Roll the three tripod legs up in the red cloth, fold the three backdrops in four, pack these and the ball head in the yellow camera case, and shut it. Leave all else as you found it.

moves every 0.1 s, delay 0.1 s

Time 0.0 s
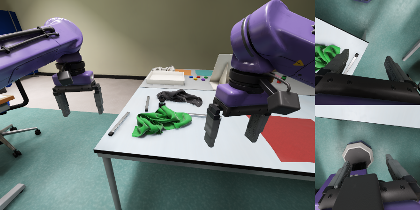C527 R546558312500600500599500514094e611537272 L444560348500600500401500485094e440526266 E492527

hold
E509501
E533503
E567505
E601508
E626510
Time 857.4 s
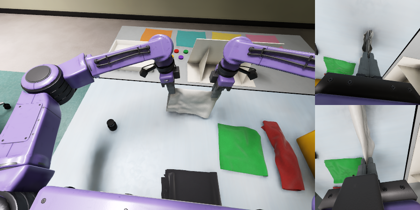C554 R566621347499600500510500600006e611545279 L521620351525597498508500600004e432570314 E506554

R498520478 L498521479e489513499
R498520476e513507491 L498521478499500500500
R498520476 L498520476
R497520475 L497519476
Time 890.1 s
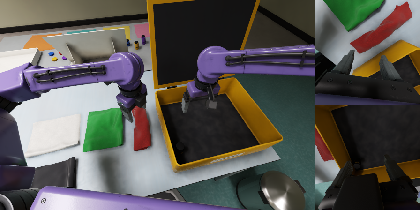C554 R541615327501600499598500519085e598528276 L484617322500600500559500581067e402565302 E506554

R472505515501508501500 L472500522500520500500
R472506515501508500504e474505516 L472500523500520500503
R472507515501508500500 L473500524501520500500
R472508514500508500500 L473501525501520501500
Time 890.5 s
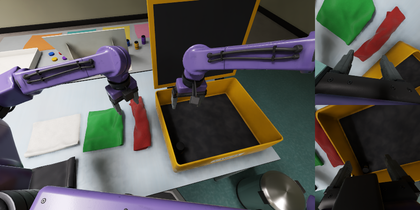C554 R531617333500600500600500510089e589528281 L473617330501600499577500563070e396568298 E506554

R473507514500508500500 L475500525501521500500e493509494
R473508513500507500504 L477500525500520500500e495509496
R475507513501507501500 L479500523500519500500e496510497
R478507511501506501500 L482500521500517500500
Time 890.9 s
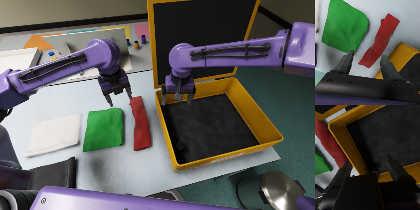C554 R522620337501600499600499501093e580530286 L465617338501600499590500544070e394571295 E506554

R483505509501505501500 L486500516501513500500
R489504505 L491500511501509500500
R494502503 L495499506
R497500501500501500500
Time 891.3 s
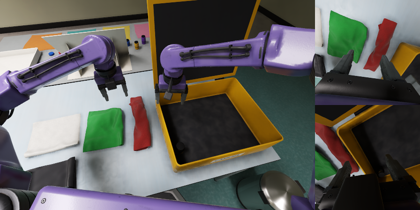C554 R517622340500600500600500496093e574532289 L461617344501600500595499530070e393573295 E506554

R499500500 L500500501
hold
hold
hold
B500500505
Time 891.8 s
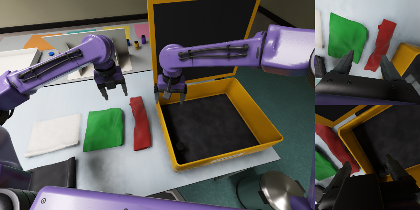C554 R516622340500600500600500495093e573532289 L460617344501600500596499530070e393573295 E506554

B500500518
B500500536
R498500500 L498500499 B500500553
L497500499 B500500563
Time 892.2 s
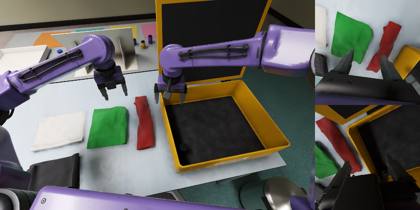C554 R516622340500600500600500495093e574532288 L460617344500600500596500530070e394573297 E506554

B500500566
B500500561
B500500550
B500500534
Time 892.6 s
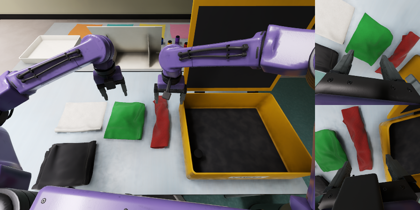C554 R516622340500600500600500495093e575532288 L460617344501600500596499530070e394573297 E506554

hold
R502500500 L502500501
hold
hold
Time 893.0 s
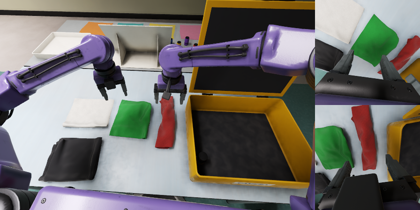C554 R516622340500600500600500495093e573532289 L460617344501600500596499530070e393573295 E506554

hold
hold
R500505500
R501511500
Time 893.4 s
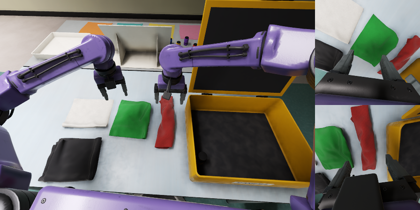C554 R516622340500600500600500495093e573532289 L460617344501600500596499530070e393573295 E506554

R501524500
R501534500
R501544500
R501548500e495523514
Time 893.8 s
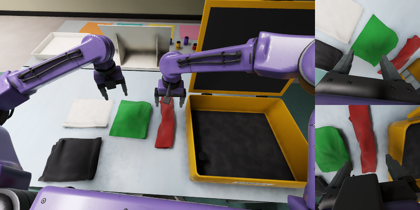C554 R517630340500600500600500495093e572535291 L460617344501600500596499530070e393573295 E506554

R501548500
R501545499
R501541500
R500537499
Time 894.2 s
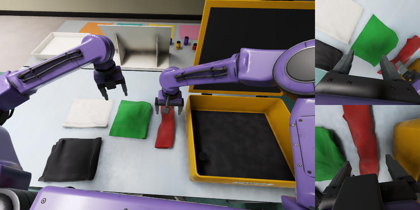C554 R517645340500600500600500495093e570542295 L460617344501600500596499530070e393573295 E506554

R500533499
R500529500e496518507
R500524500
R500520500
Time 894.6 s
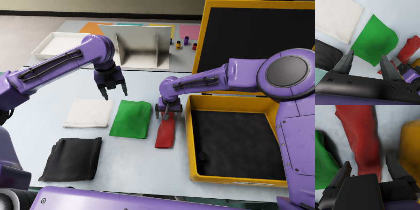C554 R517656340500600500600500495093e568548298 L460617344501600500596499530070e393573295 E506554

R500513500
R500508500
hold
hold
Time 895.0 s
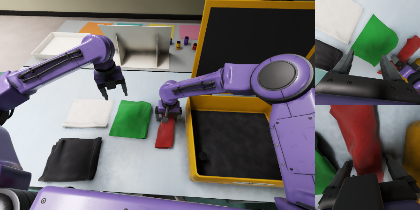C554 R517660340500600500600500495093e567552299 L460617344501600500596499530070e393573295 E506554

hold
R500500500500500500496
hold
R500500500500500500496
hold
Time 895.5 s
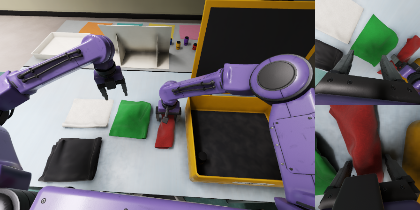C554 R517661340500600500600500495089e567552299 L460617344501600500596499530070e393573295 E506554

R500500500500500500496
hold
R500500500500500500496
hold
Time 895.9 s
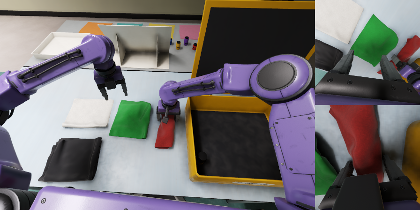C554 R517661340500600500600500495082e567552299 L460617344501600500596499530070e393573295 E506554

R500500499500500500496
hold
R500500500500500500496
hold
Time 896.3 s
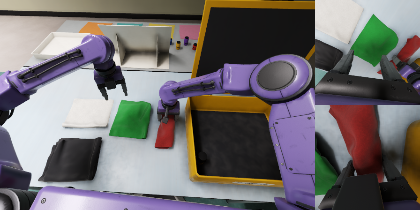C554 R517661340500600500600500495074e567552299 L460617344501600500596499530070e393573295 E506554

R500500500500500500496
hold
R500500500500500500496
hold
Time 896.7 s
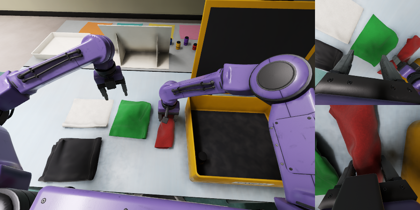C554 R517661340500600500600500495066e567552299 L460617344501600500596499530070e393573295 E506554

R501499500500500500497
hold
R501500500500500500496
R500500500
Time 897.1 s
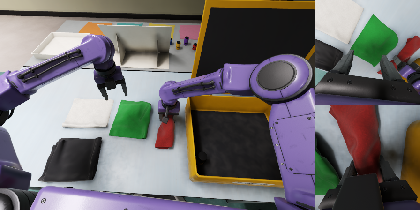C554 R517661340500600500600500495059e567552299 L460617344501600500596499530070e393573295 E506554

R500500500500500500497
hold
R500500500500500500496
hold
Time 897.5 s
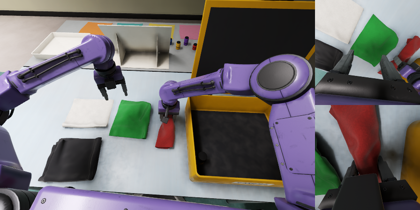C554 R517661340500600500600500495052e567552299 L460617344501600500596499530070e393573295 E506554

R500500500500500500496
hold
R500500500500500500496
hold
hold
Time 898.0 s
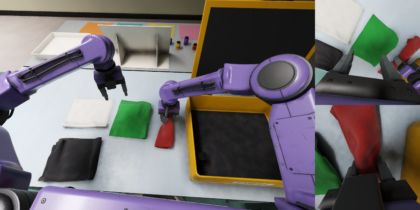C554 R517660340500600500600500495049e567552299 L460617344501600500596499530070e393573295 E506554

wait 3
R500499500
R500497500
R500493499
R501488500
R501483500
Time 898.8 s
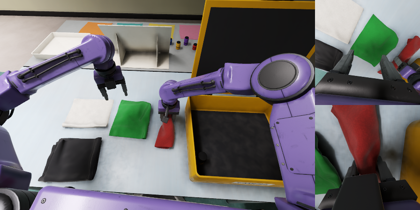C554 R517659340500600500600500495048e567551299 L460617344501600500596499530070e393573295 E506554

R501478500500500500505
R500475498
R500472498e508484493
R500468495e510482492
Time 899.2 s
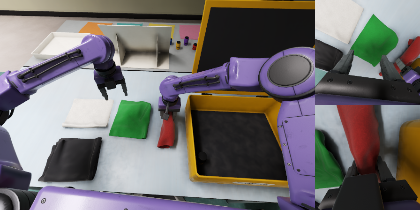C554 R517653340500600500600500495048e568547297 L460617344501600500596499530070e393573295 E506554

R500465492
R500462488
R500461485
R500460484
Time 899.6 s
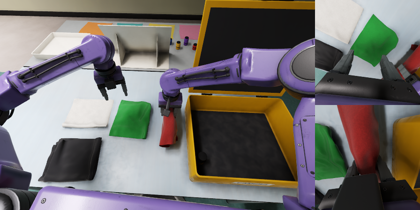C554 R517642337500600500600500495048e571541294 L460617344501600500596499530070e393573295 E506554

R500461483
R501462482e512478483
R501464482
R502465481
